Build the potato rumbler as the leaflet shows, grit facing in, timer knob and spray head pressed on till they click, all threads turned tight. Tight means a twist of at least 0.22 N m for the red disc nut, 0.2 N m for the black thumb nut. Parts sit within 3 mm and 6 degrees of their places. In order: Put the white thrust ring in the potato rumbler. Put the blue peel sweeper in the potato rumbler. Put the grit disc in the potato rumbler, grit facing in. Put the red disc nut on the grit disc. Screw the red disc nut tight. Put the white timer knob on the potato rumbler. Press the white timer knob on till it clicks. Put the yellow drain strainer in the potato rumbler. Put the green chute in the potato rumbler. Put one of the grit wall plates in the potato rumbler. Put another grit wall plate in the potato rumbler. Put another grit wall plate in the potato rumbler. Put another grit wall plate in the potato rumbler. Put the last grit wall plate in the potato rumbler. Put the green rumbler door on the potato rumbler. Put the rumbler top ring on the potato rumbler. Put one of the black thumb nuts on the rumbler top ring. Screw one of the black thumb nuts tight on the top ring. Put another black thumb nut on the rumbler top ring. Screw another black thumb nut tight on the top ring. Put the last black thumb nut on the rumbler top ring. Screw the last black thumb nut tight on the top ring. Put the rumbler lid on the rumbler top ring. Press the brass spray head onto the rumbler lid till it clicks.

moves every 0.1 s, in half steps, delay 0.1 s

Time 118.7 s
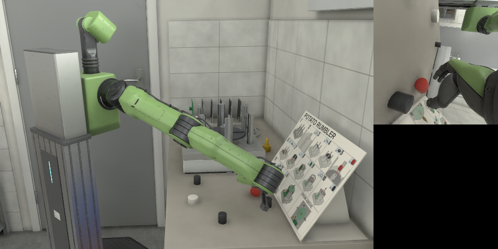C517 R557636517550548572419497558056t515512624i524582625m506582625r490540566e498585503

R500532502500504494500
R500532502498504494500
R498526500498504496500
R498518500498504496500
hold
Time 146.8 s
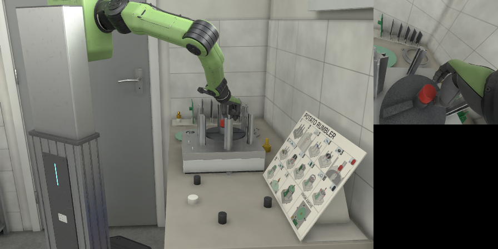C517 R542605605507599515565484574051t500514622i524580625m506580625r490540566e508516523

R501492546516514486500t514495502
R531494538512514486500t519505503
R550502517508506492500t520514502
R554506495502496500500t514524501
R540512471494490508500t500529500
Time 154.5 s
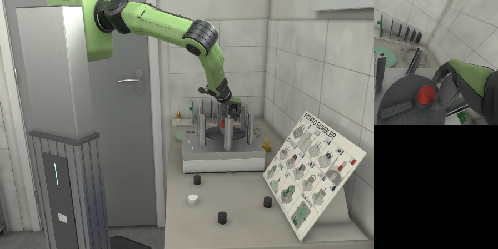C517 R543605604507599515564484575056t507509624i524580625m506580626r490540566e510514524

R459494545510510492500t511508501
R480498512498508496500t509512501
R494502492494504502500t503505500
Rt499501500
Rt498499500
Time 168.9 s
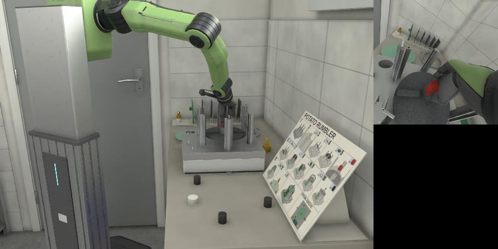C517 R539606602500599511541490591028t514525624i526568625m507568625r490541561e512509527

R498500502502560500500
R498500500506558498500t513555466i493471487r500501497
R500500500506546498500
R500500500504526498500
R502500500502510498500i494469486r500501499
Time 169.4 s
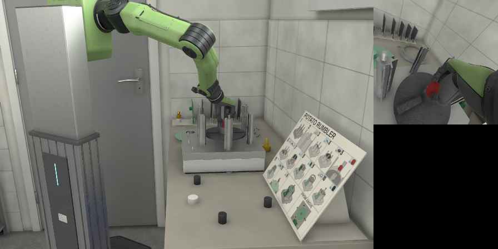C517 R538606602506599512577488563028t512525624i525568626m505568625r490541557e507517522

hold
hold
R500500502502514498500
R502500502504528496500
R500500502502542494500
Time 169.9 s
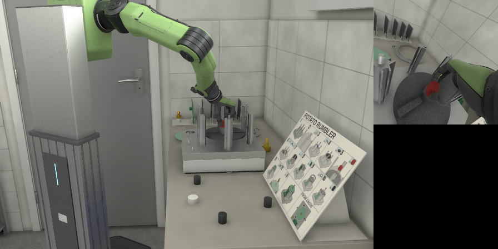C517 R538606602508599512583486555028t513525624i526568626m505568625r490542556e504522520

R502500504500548494500t512554466i493467485r499501499
R502500504500544496500
R504500504500534500500
R504500504500520500500
hold
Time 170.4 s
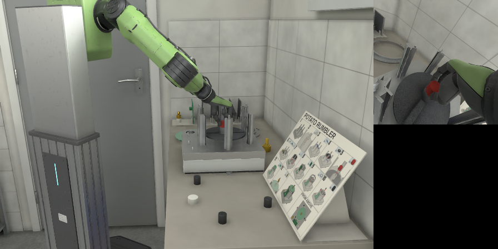C517 R538607602513599509595485527027t512527624i527568626m505569626r489543556e494539521

Rt514553467i493466484m500469484
hold
R506498500500506500500
R508500500500536504500
R508498502498562508500
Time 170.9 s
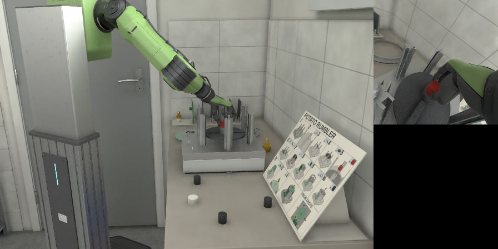C517 R538606602513599507598486517028t513526624i524569626m504568625r489543555e491545523

R506498502498550508500
R506500500500522504500
Rt517554466
hold
R502500498500506500500
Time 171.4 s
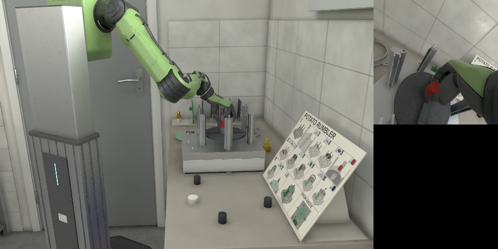C517 R538606602511599504599490496028t511525624i524567625m504568625r489543555e488553530

R504500498500524504500
R504500498502542508500
R502500498502536506500
Rt517556465i496468485m500472485
hold
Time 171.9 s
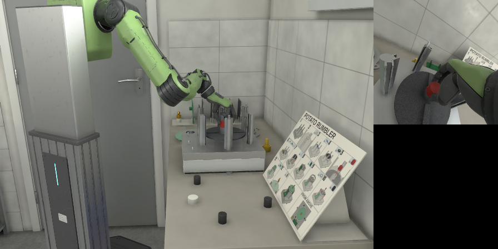C517 R539606602508600503597493476028t510524624i524566625m505567625r489543555e487557535

hold
Rt515549476i496475490m498478490
Rt505518496i498491498m498492498
Rt499500500i499500500m499501500
Rt499498499i499502500m500502500
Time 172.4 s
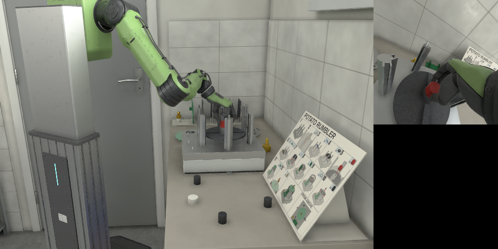C517 R539606602508600503597493475030t510522624i525567626m506567625r489543555e487557536

Rt500498499i499503500m501504500
Rt500497499i500504500m500504500
Rt503490500i499512500m500511500r500498504
Ri499512500m500511500r501497506
Rt504495501i499507500m500507500r501498507
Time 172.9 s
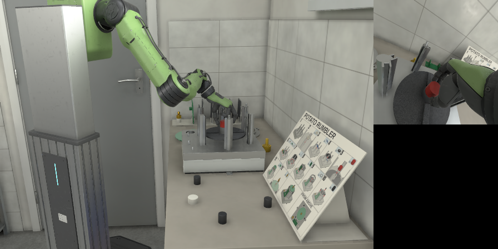C517 R539606602507600503596494474051t512513624i524579626m506578625r489541559e487558536

Rr500499506
R500496500500502500500t502502501r500500504
R500486502500510500500r500500503
R500474502500518500500
R500460502500530500500
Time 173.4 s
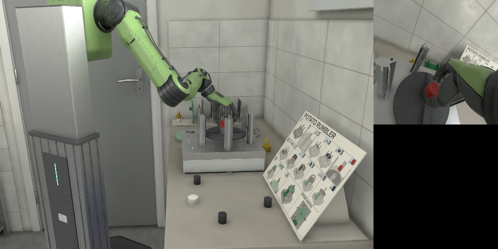C517 R539604602508600503595494468052t515513625i523580626m506581625r490540566e488558538

R500448500500536500500
R500452500500532500500
R500464500500524500500
R500480500
R500492500500504500500
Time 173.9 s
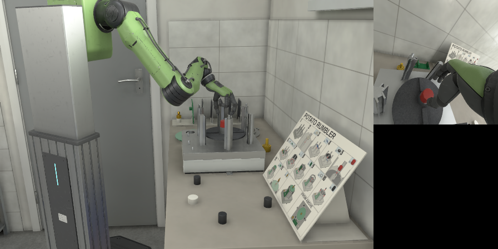C517 R539594602509600501584493447052t515513625i523580626m506581625r490540566e490559545

R500500498
hold
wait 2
R500478500498494496500m500499500
R500452498496486490500
R500424498496478484500
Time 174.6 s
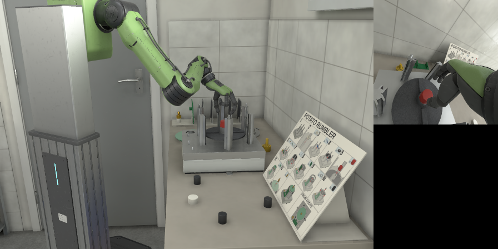C517 R539592602509600500585492448052t515513625i523580626m506580625r490540566e491559545

R498410500494472480500
R494418502494474482500
R492438502496482486500
R496468502498490492500
hold
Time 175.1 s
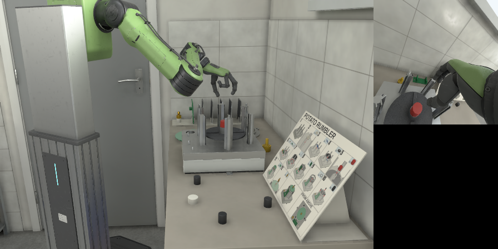C517 R538572602525597499591476467052t515513625i523580626m506580625r490540566e499548538

R500500500
hold
B499500499
B492500490
B478501473
B463502454
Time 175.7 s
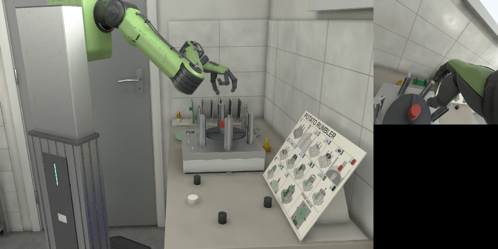C517 R538572599525597498591475467052t515513625i523580626m506580625r490540566e496548531

R494496486 B453502442
B450503438
B452503441
B461502453
B475501471
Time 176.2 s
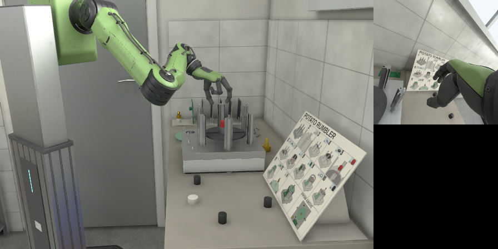C517 R527571552525597494583475450052t515513625i523580626m506580625r490540566e476547498

hold
R506502508
hold
hold
hold
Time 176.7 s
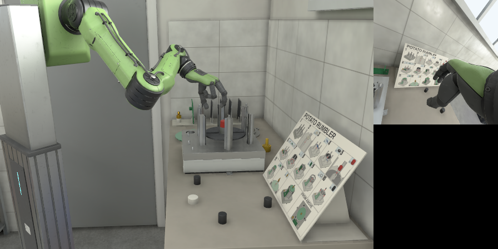C517 R523572542524597493580476446052t515513625i523580626m506580625r490540566e468548489

R494520490504506502500
R498550486508512504500
R494582478512520506500
R486598466514528508500
R475606456514532508500
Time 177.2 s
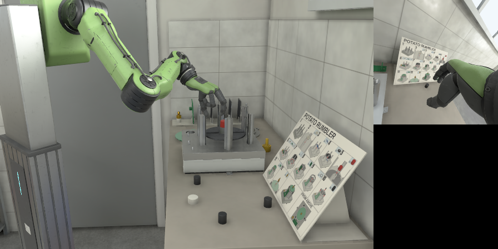C517 R521584538521598496575482436052t515513625i523580626m506580625r490540566e462551487

R471606452514534506500
R467604450514536504500
R465602446514540502500
R463598442512542500500
R461594441510542498500
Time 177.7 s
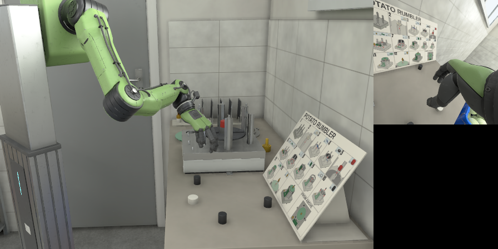C517 R513611525517598502550493413052t515513625i523580626m506580625r490540566e450556484

R455592437510544496500
R453584437508544494500
R459566447506538494500
R467548462504528496500
R482526480502514498500
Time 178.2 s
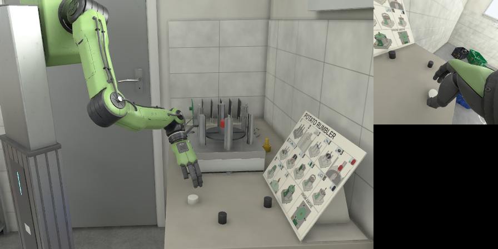C517 R503632510523597503515499401052t515513625i523580626m506580625r490540566e440559484

hold
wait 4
R500498502
hold
R502500502
hold
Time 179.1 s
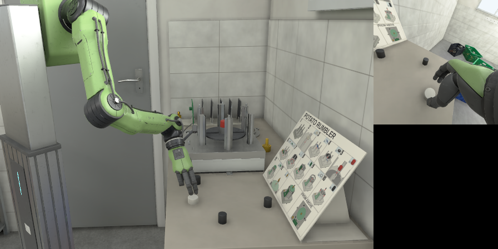C517 R501634508523597502512499401052t515513625i523580626m506580625r490540566e440560484

hold
R500506502500506500500
R500512502500512500500
R502522504500516500500
R504528502500518502500
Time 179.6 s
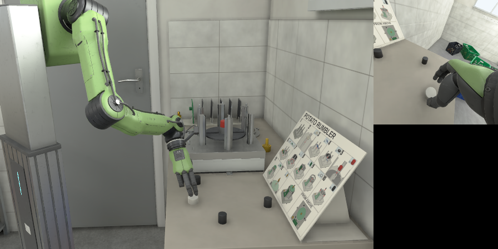C517 R502637509523597501504500400052t515513625i523580626m506580625r490540566e440562487

R502532502500518502500
R500530500500518500500
R500524500502514500500
R500518502500510500500
hold
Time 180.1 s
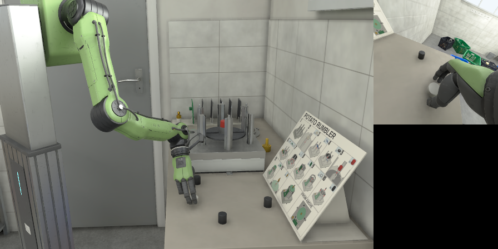C517 R502644509522598498491500400052t515513625i523580626m506580625r490540566e441566494

R500502500
hold
Rt500505500i500495500m500495500
hold
Rt500505500i500495500m500495500
Rt500505500i500494500m500495500
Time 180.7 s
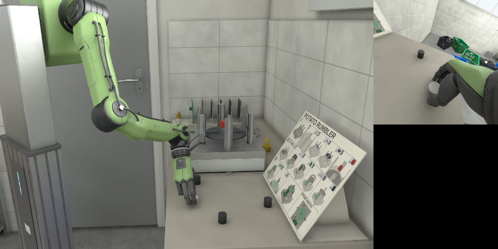C517 R502644509522598498490500401043t515518625i523575626m506575625r490540566e441566495

Rt500505500i500494500m500495500
Rt500505500i500494500m500495500
Rt500505500i500494500m500495500
Rt500506500i500494500m500495500
Rt500505499i500497499m500499499
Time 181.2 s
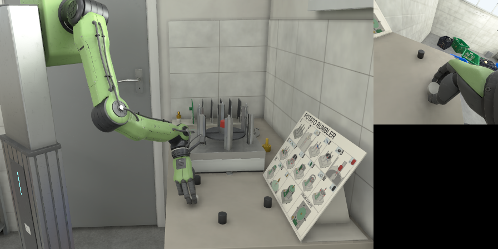C517 R502644509522598498490500401031t515522625i524568626m506569626r490540566e441566495

Rt501513497i499495498m500496498r500500498
Rt501520494i499492497m500493497r500500497
Rt502521494i499490497m500491497
Rt501521494i499488497m499489497r500500497
Rr500500497
